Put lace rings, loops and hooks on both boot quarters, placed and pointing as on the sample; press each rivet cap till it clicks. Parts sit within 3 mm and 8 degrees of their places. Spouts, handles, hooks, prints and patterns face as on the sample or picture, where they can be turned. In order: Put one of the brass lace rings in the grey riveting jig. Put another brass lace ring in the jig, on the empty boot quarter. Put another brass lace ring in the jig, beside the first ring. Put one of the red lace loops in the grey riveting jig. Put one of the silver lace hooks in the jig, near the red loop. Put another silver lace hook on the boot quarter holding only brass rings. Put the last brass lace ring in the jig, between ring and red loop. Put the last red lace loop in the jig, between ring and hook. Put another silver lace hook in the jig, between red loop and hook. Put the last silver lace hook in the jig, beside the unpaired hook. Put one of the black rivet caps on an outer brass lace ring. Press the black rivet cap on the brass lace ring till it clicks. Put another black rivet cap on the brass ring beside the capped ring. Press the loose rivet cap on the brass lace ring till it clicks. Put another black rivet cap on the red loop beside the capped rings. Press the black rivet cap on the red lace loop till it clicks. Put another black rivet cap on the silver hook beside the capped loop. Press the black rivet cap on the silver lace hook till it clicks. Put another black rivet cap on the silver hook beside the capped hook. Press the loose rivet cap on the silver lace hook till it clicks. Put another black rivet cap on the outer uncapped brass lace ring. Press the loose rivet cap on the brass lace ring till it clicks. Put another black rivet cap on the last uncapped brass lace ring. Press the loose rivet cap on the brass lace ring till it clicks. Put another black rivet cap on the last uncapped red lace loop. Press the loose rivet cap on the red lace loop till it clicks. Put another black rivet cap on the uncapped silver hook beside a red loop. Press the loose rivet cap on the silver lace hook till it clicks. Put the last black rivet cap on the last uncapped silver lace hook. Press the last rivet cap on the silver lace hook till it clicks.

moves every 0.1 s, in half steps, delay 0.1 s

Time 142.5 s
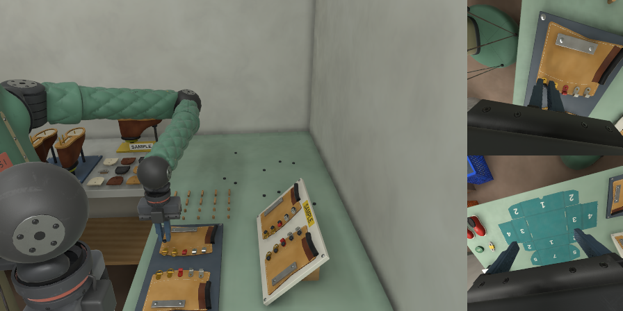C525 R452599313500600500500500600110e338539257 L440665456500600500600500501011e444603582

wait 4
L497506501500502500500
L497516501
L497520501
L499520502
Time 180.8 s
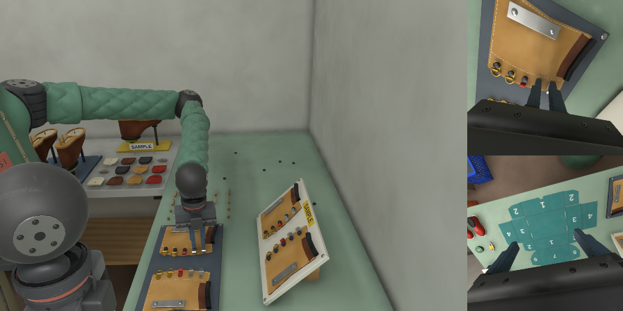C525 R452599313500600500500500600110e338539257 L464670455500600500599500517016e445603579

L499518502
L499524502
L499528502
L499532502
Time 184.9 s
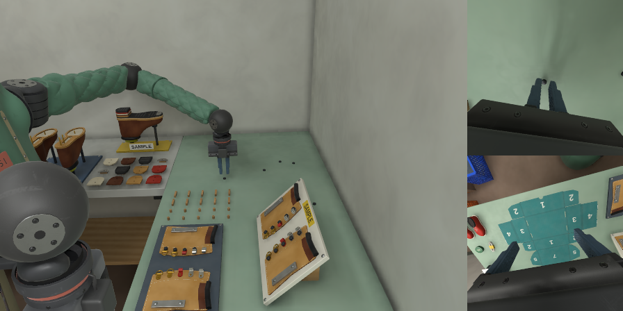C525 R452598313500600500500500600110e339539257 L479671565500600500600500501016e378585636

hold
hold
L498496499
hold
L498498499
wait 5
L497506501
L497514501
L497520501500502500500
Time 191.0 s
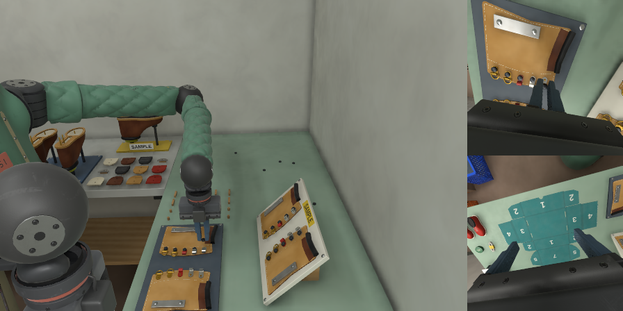C525 R452599313500600500500500600110e338539257 L468665456500600500600500500011e446598580

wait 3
L499508502
L499518502
L497522501
L497520501
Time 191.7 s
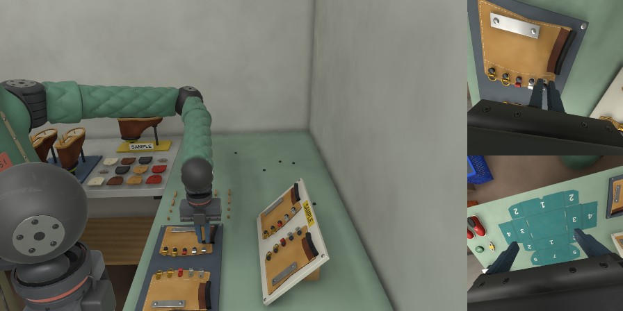C525 R452599313500600500500500600110e338539257 L468667456500600500600500500011e446599580

L497516501
L499510502
L499506502
L499504502
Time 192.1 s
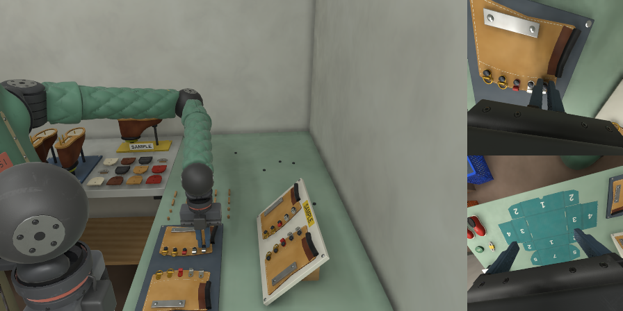C525 R452599313500600500500500600110e338539257 L468671456500600500600500500011e446601579

L499502502
hold
hold
L497498501500500500510
L497498501500500500506
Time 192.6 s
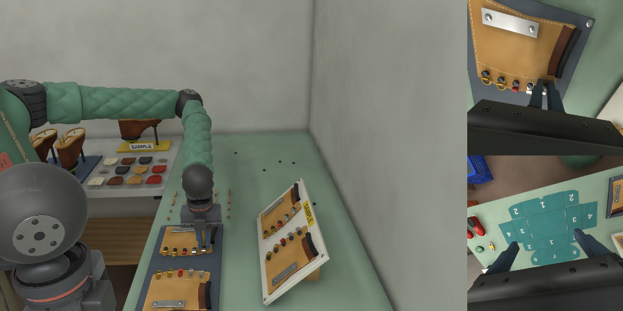C525 R452599313500600500500500600110e338539257 L468672456500600500600500500011e446602579

hold
L498498503
hold
hold
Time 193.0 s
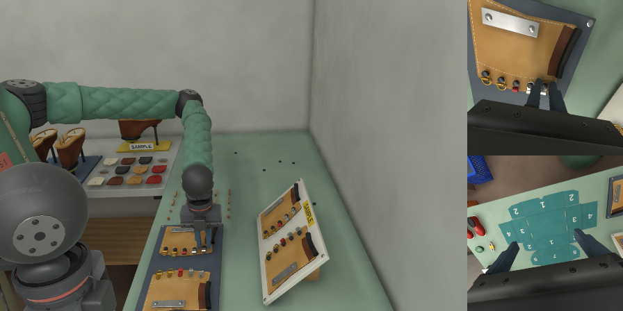C525 R452599313500600500500500600110e338539257 L468672456500600500600500500017e446602579

L499492502
L499486502
L504484500
L513488501
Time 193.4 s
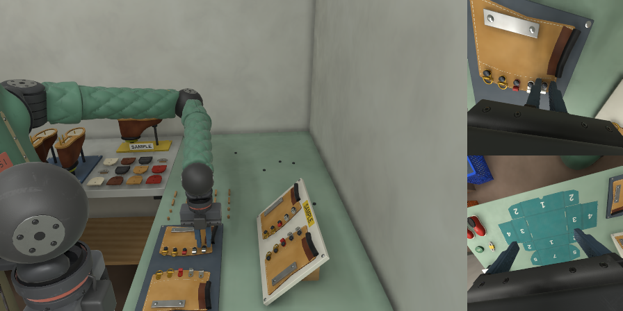C525 R452599313500600500500500600110e338539257 L468670456500600500600500500017e446601579

L518496502
L512502503
L503506502
L499508502
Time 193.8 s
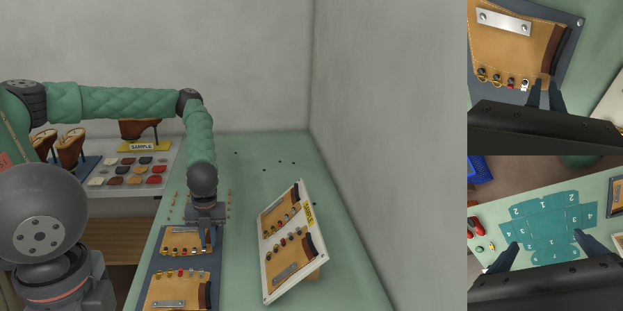C525 R452599313500600500500500600110e338539257 L471670456500600500600500500017e446601579

L497510501
L497518501
L497524501
L496528502
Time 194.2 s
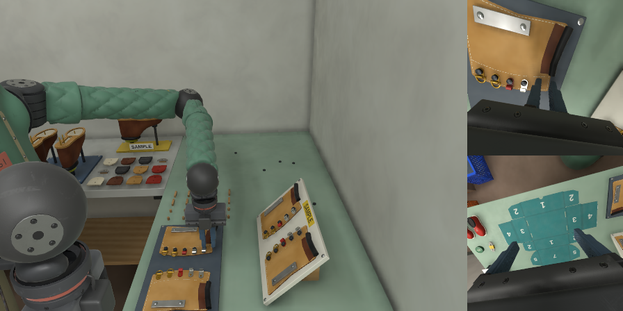C525 R452598313500600500500500600110e338539257 L471671456500600500600500500016e446601579

L496532502
hold
hold
L496514502e504502493
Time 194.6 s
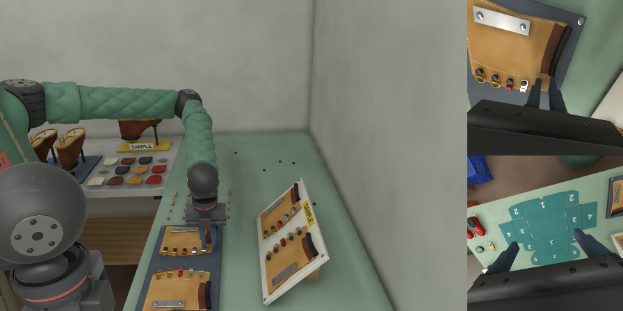C525 R452599313500600500500500600110e339539257 L471671456500600500600500500016e446602579

L496498502
L496484502
L500468504
L516458515
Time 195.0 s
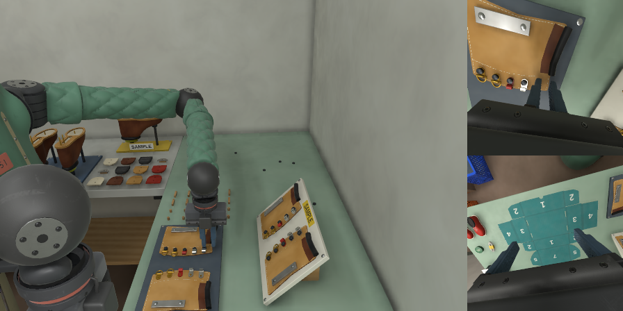C525 R453599313500600500500500600110e339539257 L471669456499600500600501500017e446601579

L537458528
L560460543
L577458554
L584446558e495464516
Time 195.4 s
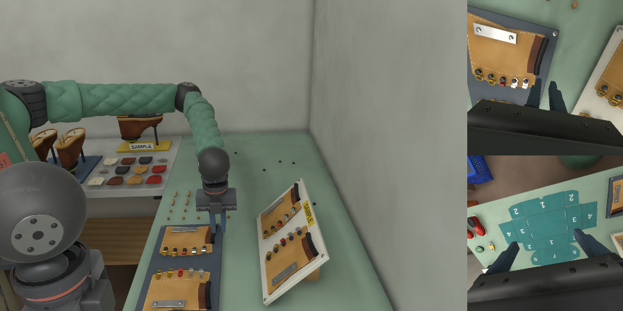C525 R452598313500600500500500600110e338539257 L481661462500600500600500500017e445596582

L584430558e497460512
L587418557e499458509
L586420559e499458509
L586426562
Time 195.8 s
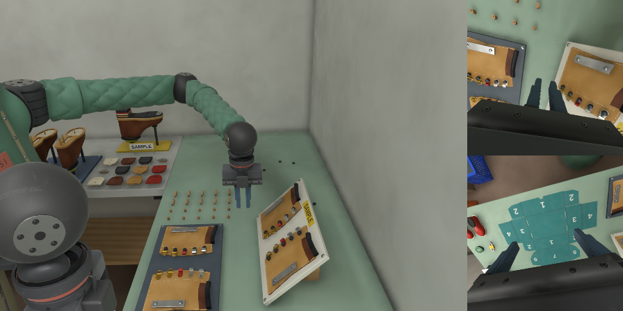C525 R452598313500600500500500600110e338539257 L499647474500600500600500500017e443587587

L591430562
L596442565
L599458567
L600474570501498498500e516490479
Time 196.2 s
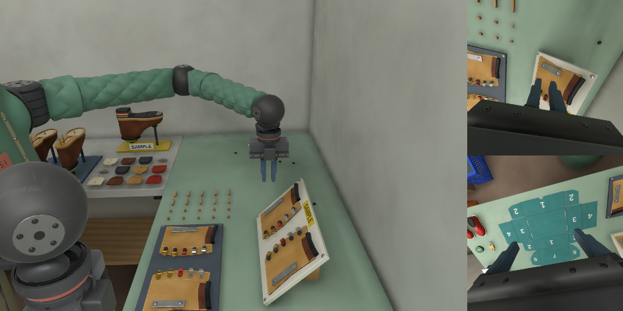C525 R452598313500600500500500600110e338539257 L519634487499600500600501500017e443580588

L603484572e519490474
L603498572e523500467
L602516571e527510460
L587550560e526524459
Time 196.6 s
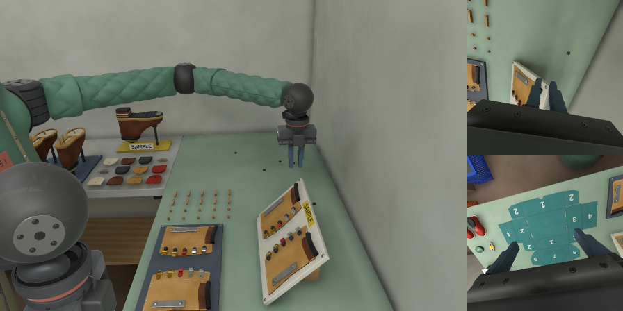C525 R452599313500600500500500600110e338539257 L541632501499600500600501501017e445578585

L571582549e523540460
L550604536e523550460
L533606523e519554462
L519598515e513552468
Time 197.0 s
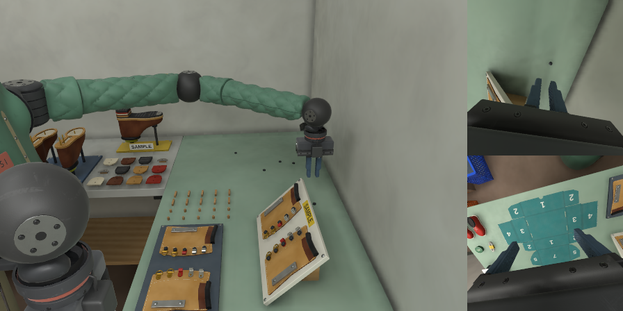C525 R452599313500600500500500600110e338539257 L555649510499600500600501501017e448584579

L510584511e511546471
L504564505e509536475
L501550503
L497532501
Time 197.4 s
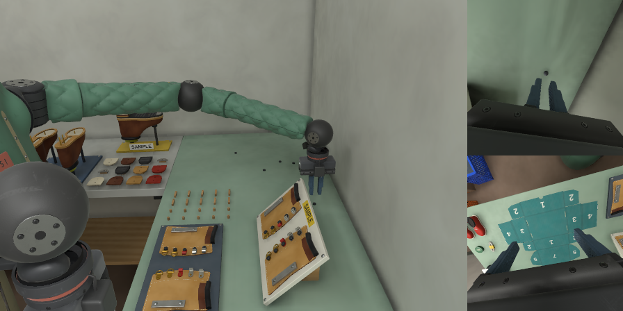C525 R452599313500600500500500600110e338539257 L558666512500600500600500501017e449592576

L497520501
L498510503
L498504503
hold
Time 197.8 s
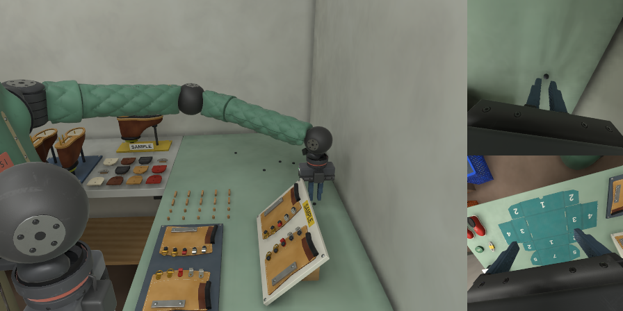C525 R452599313500600500500500600110e338540257 L558670512500600500600500501017e449595575

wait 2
L499506502
L500516504500502500500
L500520504
L498518503
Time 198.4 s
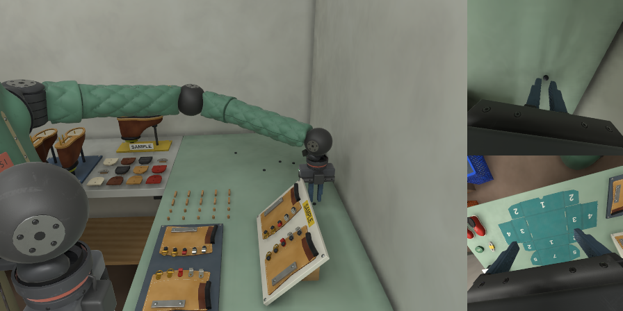C525 R452599313500600500500500600110e338539257 L558672512500600501600500500017e449596575

L497514501
L497508501
hold
L499498502
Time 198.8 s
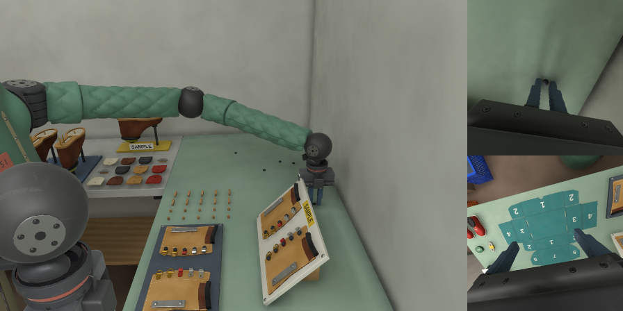C525 R452599313500600500500500600110e338539257 L558676512500600501600500500017e449598575

hold
hold
L497496501500500500484
hold
hold
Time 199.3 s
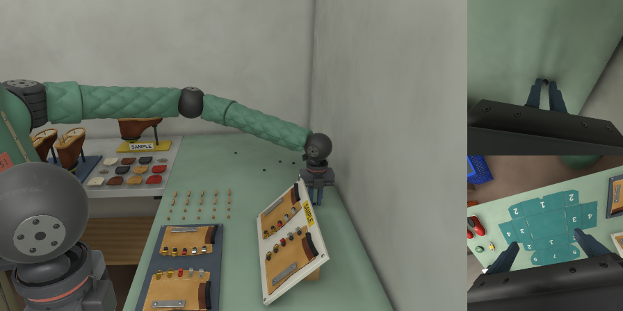C525 R452599313500600500500500600110e338539257 L558676512500600501600500500011e449598574

hold
L499496502
L499482502
L497464501
L497444501e506476494
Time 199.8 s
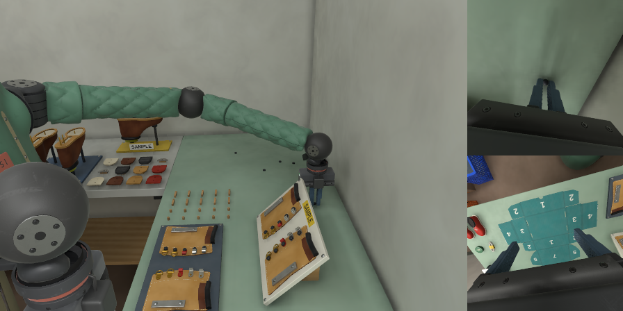C525 R452599313500600500500500600110e338539257 L558675512500600501600500500011e449598574

L494428501e508470495
L493406500e506462499
L487390494e504458500
L480376487e503450502
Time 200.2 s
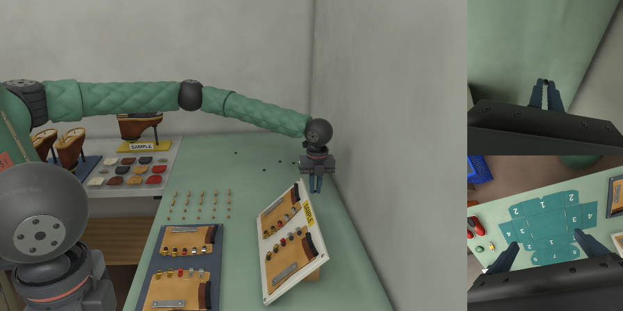C525 R452598313500600500500500600110e338539257 L558661512500600501600500500011e449590577

L471376479e504450500
L450392466
L428422450
L407456434
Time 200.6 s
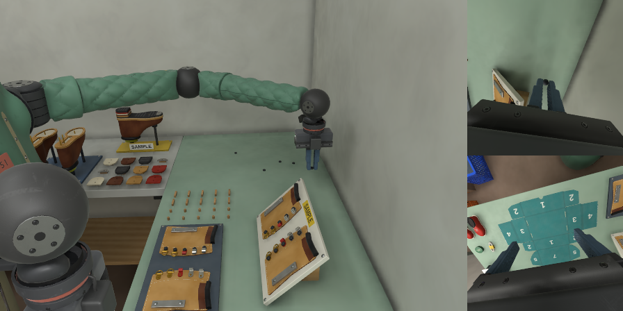C525 R452599313500600500500500600110e338540257 L551637507500600501600500500011e447580581

L394484424e495498508
L389506421
L389512421
L389524421
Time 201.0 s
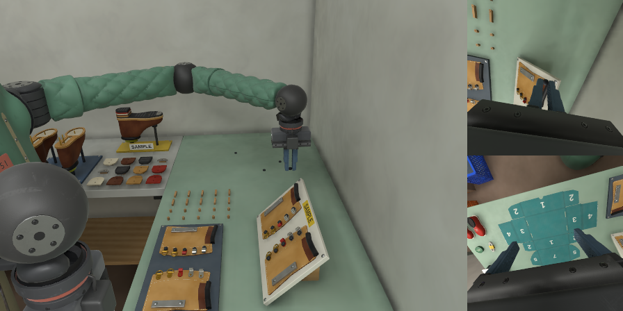C525 R452599313500600500500500600110e338540257 L531632492501600501600499500011e445578586

L394536424e507522488
L399552427
L405566430
L410580436
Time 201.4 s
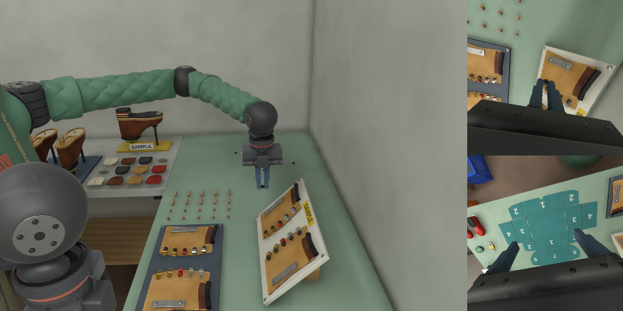C525 R452598313500600500500500600110e338540257 L509639477501600501600499500011e445581585

L412586437
L414578438e514546471
L407568434e517542461
L398542426e522536455
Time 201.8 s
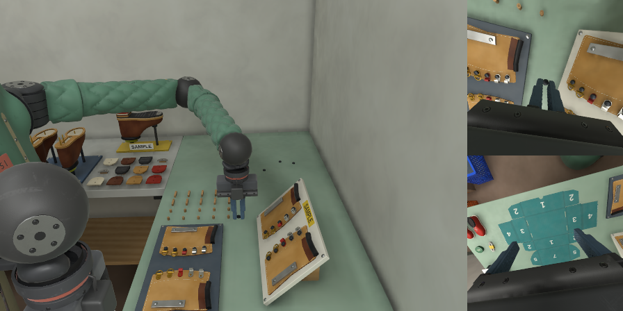C525 R452599313500600500500500600110e338540257 L491656463500600501600500500011e446591581

L394518424e525530449
L389502421e529522443
L393498423e531520437
L396498425e530524429
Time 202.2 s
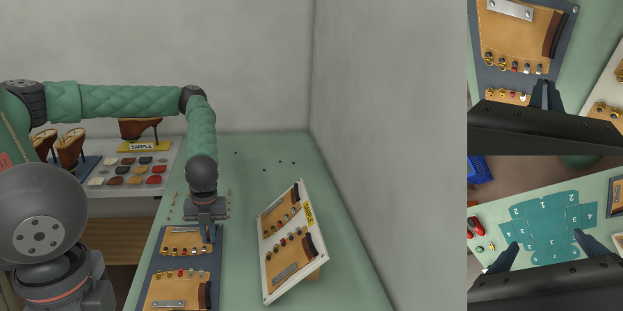C525 R452599313500600500500500600110e338539257 L469662447501600501600499500011e451597572

L401498428e530522427
L414498438
L426498449
L442500461
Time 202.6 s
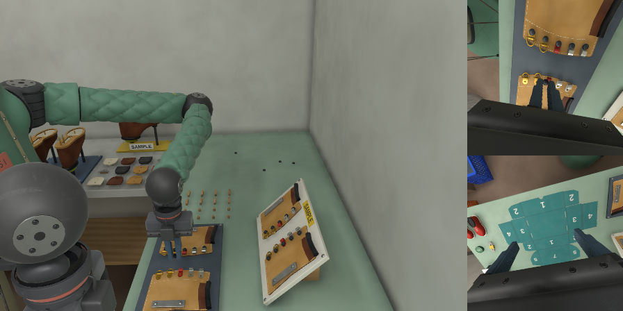C525 R452599313500600500500500600110e338539257 L449662433500600501600500500011e457600558

L454502471
L475508484
L490512496
L499510502
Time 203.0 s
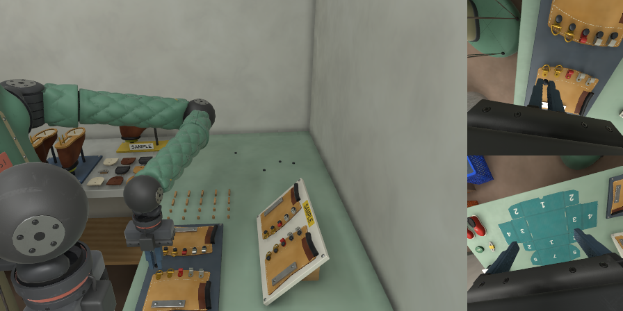C525 R452599313500600500500500600110e339539257 L440663426500600501600500500011e459603550

L499504502
hold
hold
hold
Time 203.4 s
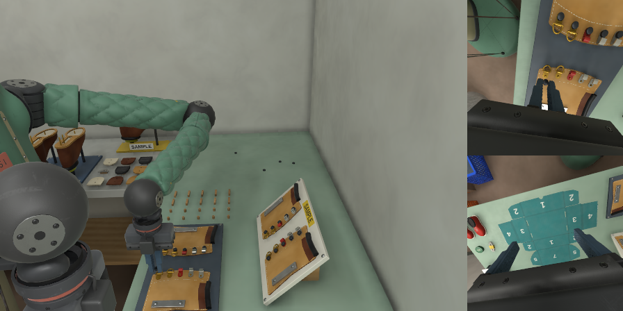C525 R452599313500600500500500600110e338539257 L440665426500600501600500500011e459604550

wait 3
L498508503
L498516503
L498522503498498499500
L499520502
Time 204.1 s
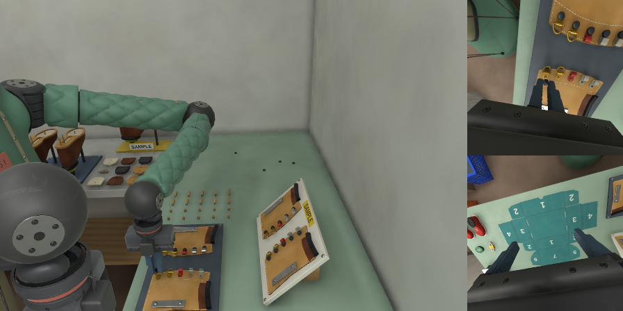C525 R452599313500600500500500600110e338539257 L440667426500600501600500500011e458606550

L499516502
L499510502
L497508501
L497506501
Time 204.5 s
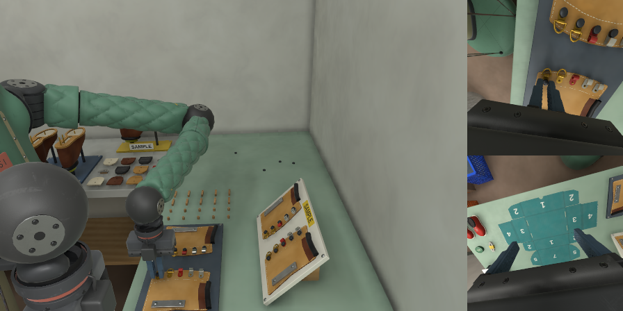C525 R452599313500600500500500600110e338539257 L440670426500600500600500501011e458608551

hold
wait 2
L499498502500500500510
L499498502500500500505
hold
